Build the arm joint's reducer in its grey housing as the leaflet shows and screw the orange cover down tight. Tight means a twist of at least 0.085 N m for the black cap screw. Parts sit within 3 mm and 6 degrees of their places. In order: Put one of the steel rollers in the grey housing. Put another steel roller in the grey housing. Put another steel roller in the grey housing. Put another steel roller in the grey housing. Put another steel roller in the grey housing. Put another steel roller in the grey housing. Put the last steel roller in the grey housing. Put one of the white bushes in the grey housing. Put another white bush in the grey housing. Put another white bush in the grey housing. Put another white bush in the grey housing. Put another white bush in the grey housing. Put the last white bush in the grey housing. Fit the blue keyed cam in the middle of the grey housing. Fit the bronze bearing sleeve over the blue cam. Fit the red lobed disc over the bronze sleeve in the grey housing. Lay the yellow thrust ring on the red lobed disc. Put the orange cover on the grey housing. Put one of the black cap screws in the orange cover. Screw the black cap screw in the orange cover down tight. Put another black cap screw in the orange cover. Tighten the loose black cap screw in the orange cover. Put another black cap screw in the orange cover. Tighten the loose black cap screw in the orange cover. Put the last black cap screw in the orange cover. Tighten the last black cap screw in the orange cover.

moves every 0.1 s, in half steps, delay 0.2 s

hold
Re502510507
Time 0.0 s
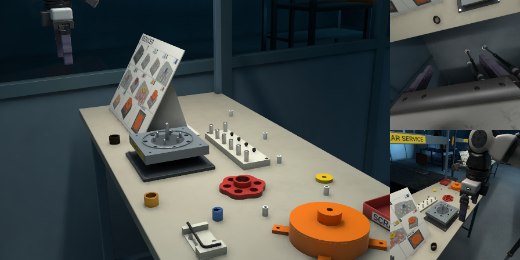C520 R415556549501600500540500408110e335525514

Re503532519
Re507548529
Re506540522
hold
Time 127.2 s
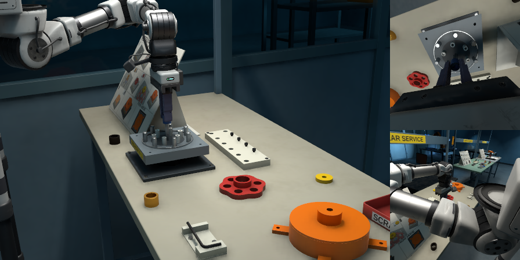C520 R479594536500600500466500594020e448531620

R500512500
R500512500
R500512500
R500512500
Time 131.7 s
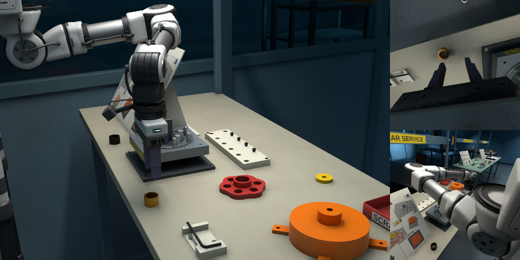C520 R474610484499600500466499594046e475538576

R499508487
hold
hold
hold
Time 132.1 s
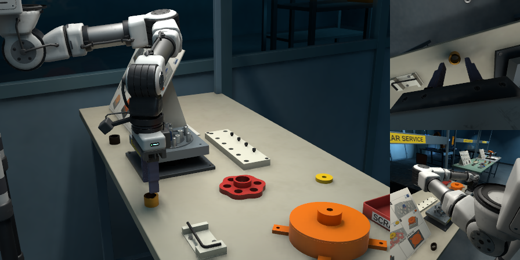C520 R474614478500600500466500594046e477541567

R500518500
R501536498
R499544498
R499536498
R500522500
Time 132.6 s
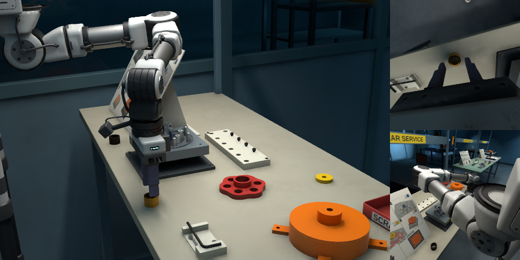C520 R474617478500600500466500594046e477543567

Re500496500
hold
R500498500500500500476
hold
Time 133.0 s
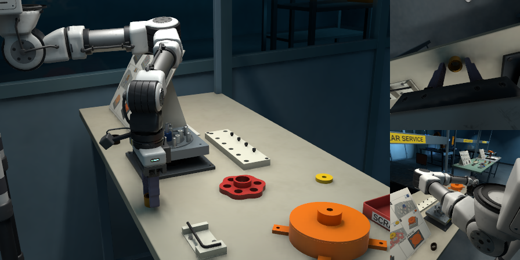C520 R474622478500600500466500594046e477545566

R500500500
hold
hold
hold
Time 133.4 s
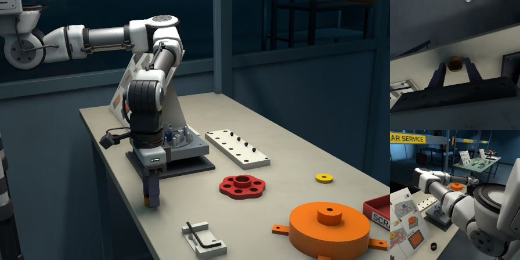C520 R474622478500600500466500594038e477545566

R499496502
R500478506
R502456517
R504444545
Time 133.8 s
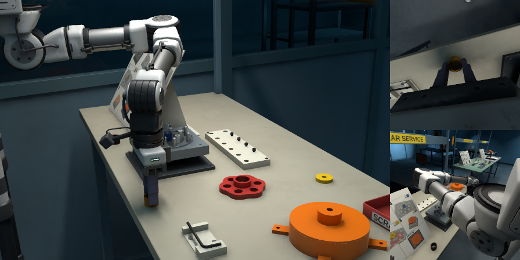C520 R473621478500600500466500594030e477544566

R509442573e481462578
R512444592500498500500e471460596
R512444601e463466604
R509446602500498500500e455470602
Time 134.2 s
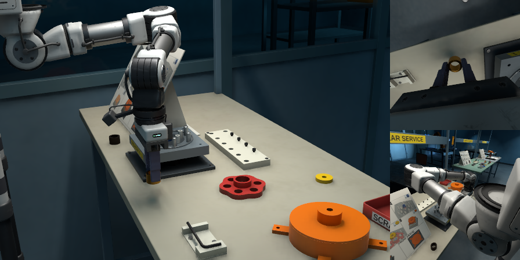C520 R475610489500600499466500594030e475539576

R511446603500498500500e448468600
R511446603
R511450603502498501500
R512456601
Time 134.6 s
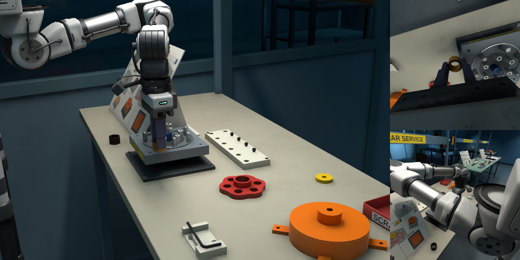C520 R477599509501600499464501593030e466532597

R511466596500498500500e433486577
R507488579500498500500
R506512560
R505534535
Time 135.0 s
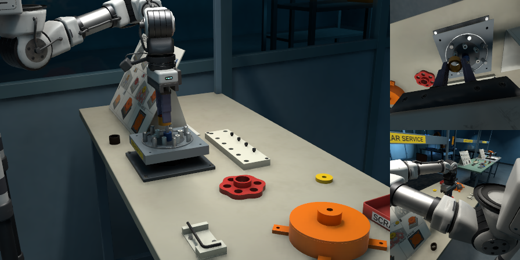C520 R479591529501600499463501593030e453529614

R504544516
R501530502
R498512499
hold
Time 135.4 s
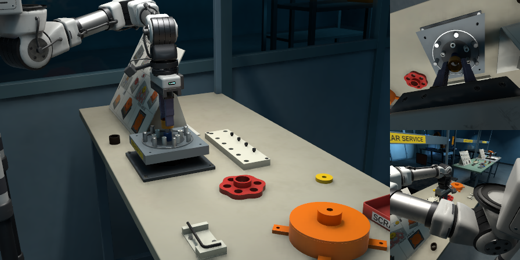C520 R480598536501600500463501593030e449533621

R500500500
hold
hold
hold
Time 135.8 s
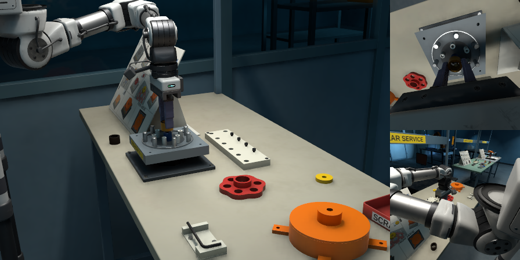C520 R480598536501600500463501593030e448533621

R502502501
R504506501501500502500
R502508501
R500506500
R498504499
R498504499
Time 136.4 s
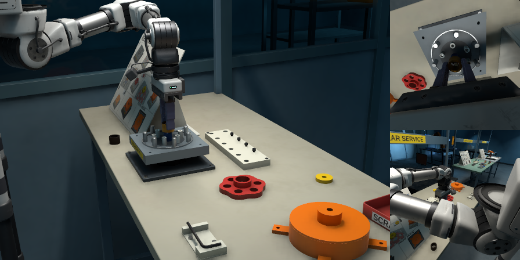C520 R480600536500600500463500593030e449534620

R498504499
R498504499
R500500500
R498500499
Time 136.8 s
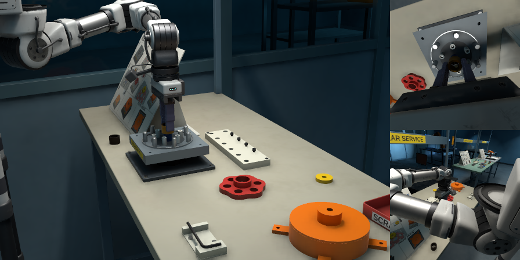C520 R480600536500600500463500593030e449534620

hold
hold
hold
hold
R500500500
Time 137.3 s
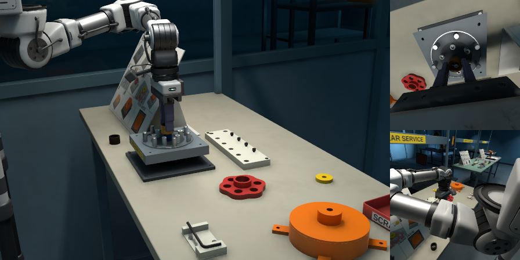C520 R480600536500600500463500593030e449534620

R500500500498500499500
hold
R498500499
hold
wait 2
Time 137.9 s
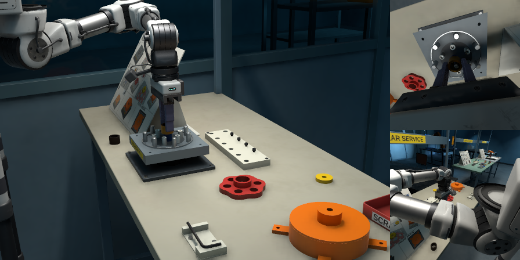C520 R480600536500600499463501593030e449535621

R500502500
hold
R500502500
R500502500
R500504500
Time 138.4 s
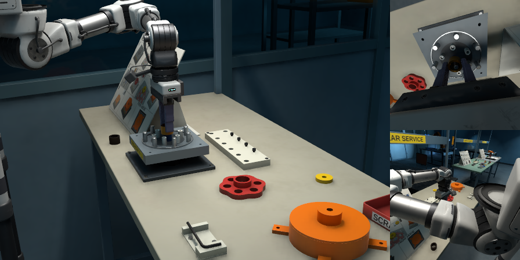C520 R480601536500600499463501593030e449535621

R500506500
R500508500
R500510500
R500510500
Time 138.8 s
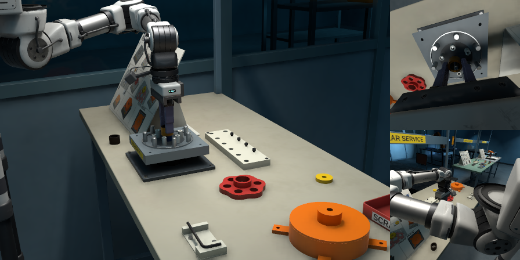C520 R480602536500600499463501593030e449535621

R500510500
R500510500
R500512500
R500512500
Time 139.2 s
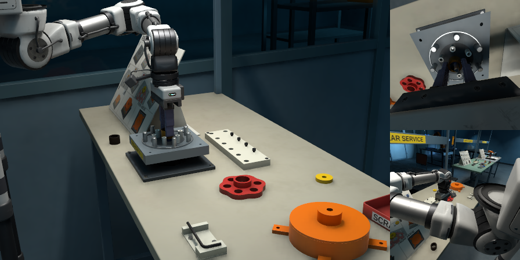C520 R480604536500600499463501593030e449537621

R500508500
R500504500
hold
hold
R500500500
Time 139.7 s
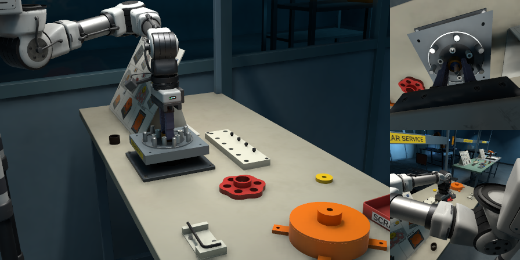C520 R480606536500600499463500593030e450538620

hold
hold
hold
R500500500500500500510
R500500500500500500505
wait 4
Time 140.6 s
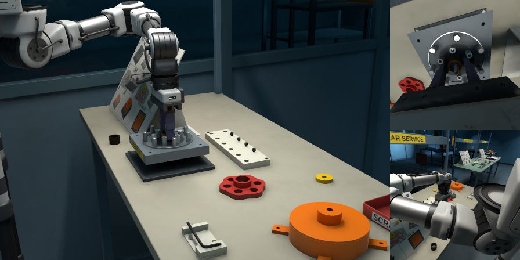C520 R480606536500600499463501593040e450538621

R500498500500500500520
R500486500
R501472498
R505452495
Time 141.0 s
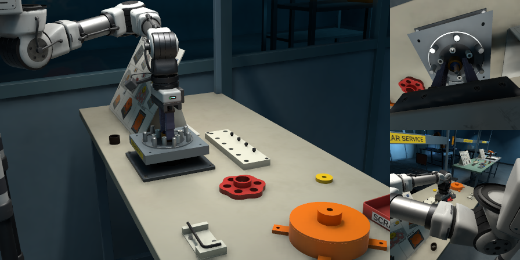C520 R480606536500600499463501593035e450538621

R513444489500502500500
R528450474500504500500e520474474
R542470462500506500500e534482460
R559492446500508500500e551498442
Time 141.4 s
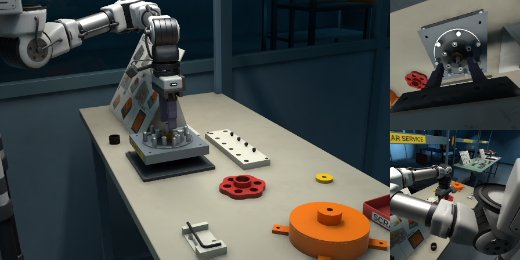C520 R481596534500600499464501593055e450535620

R571510437500510500500e558510431
R575526431500510500500e561520423
R574534433500510500500e554522424
R574538433501512498500e547522426
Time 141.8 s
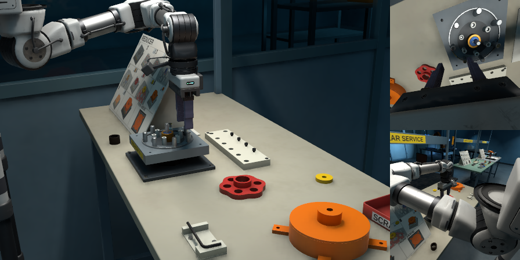C520 R494595523500600499469500595055e459533609

R574540433501512498500
R572542433501510498500
R572542435501510498500
R569540438499508498500e531526417
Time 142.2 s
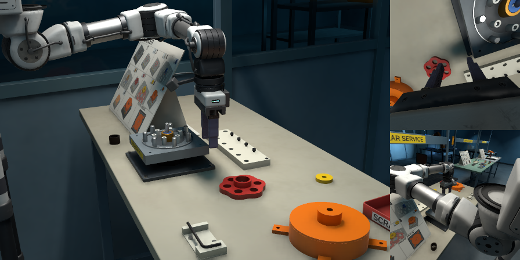C520 R508602510499600500477500597055e469538593

R563536443499506498500e523518423
R550530456499504498500e517518438
R533524470
R518514486
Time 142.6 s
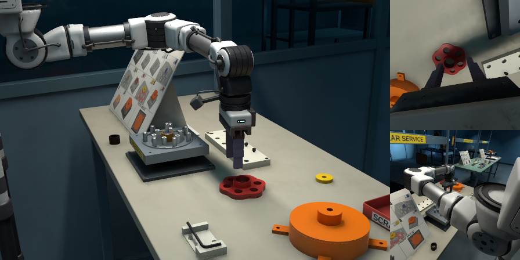C520 R522610497500600500482500598055e476543577

hold
R502500501500500500500
hold
R500500500
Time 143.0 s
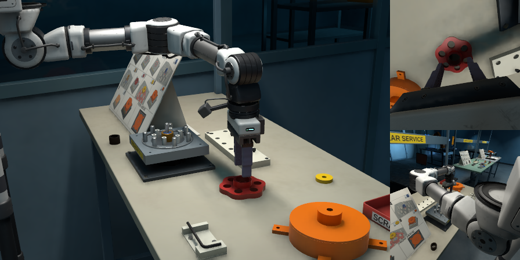C520 R525612495500600500482500598055e477546571

hold
R500512500
R499530498
R499540496
R499540498
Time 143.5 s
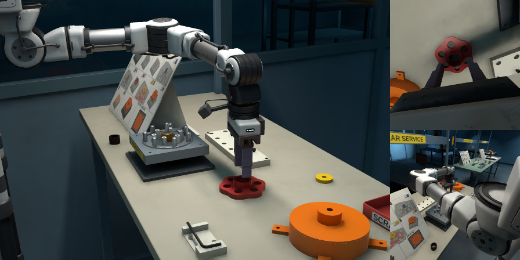C520 R525614495500600500482500598055e477546571

R500526500
R500514500
hold
R501500498501500498477
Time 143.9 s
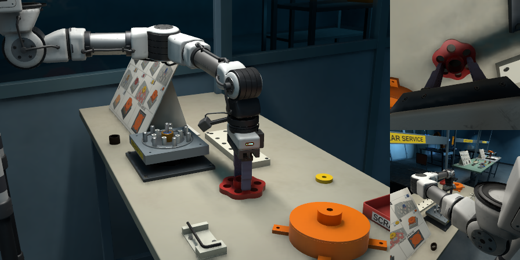C520 R525621494500600500482500598055e477551570

hold
hold
hold
hold
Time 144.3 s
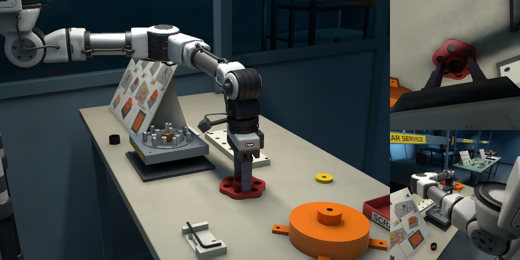C520 R525621494501600500482500598042e477551570

hold
hold
R497486503
R492464506e498476514
R478440521500496500500
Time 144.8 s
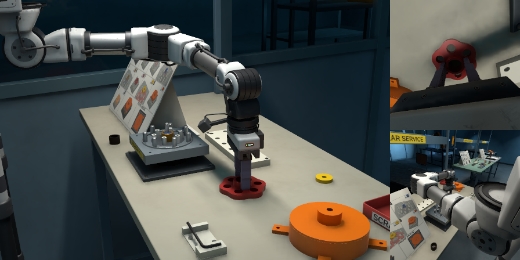C520 R525621494501600500482500598041e477551570

R456430540500494500500
R441430556499492502500e479458577
R433430562499490502500e471452583
R428434565499490502500e464454585
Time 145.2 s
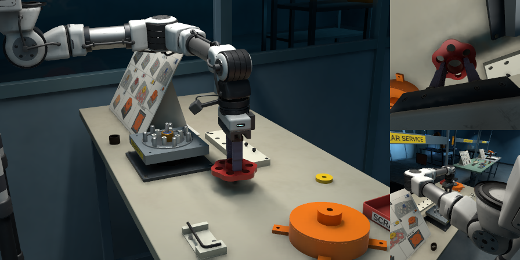C520 R517608501501600500479501598041e474543581

R425438569502490501500
R425444570502488501500
R422450572499488502500e451472580
R420460573499490502500e444476582
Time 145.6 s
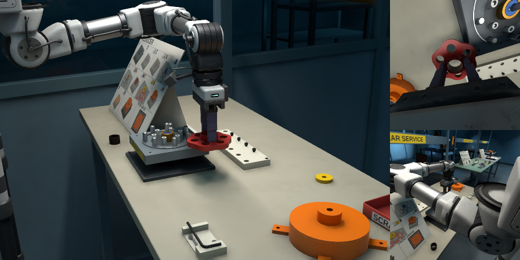C520 R504597513501600500473500596041e469536594

R417472577499490502500e436476582
R423490570501490502500
R433506562499492502500
R451524542
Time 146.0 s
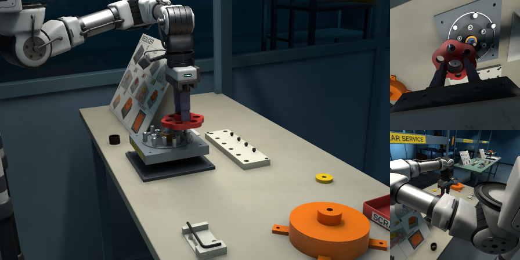C520 R488590528501600500466501594041e458531610

R472538526
R489534511
R495518503
hold
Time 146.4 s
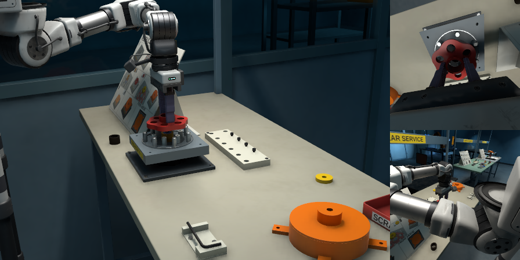C520 R480595535500600499463501593041e449534620

hold
hold
R502500501
R501504502502498499500
R501506502
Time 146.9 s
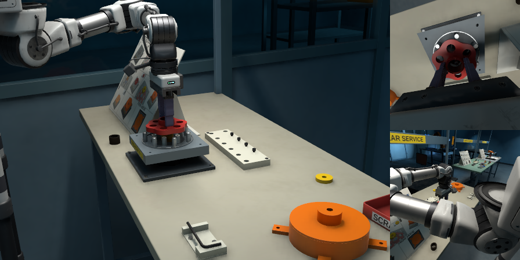C520 R479596535500600499463501593041e449535621

R499508502502500499500
R500508500e500496500
R500506500
R500504500
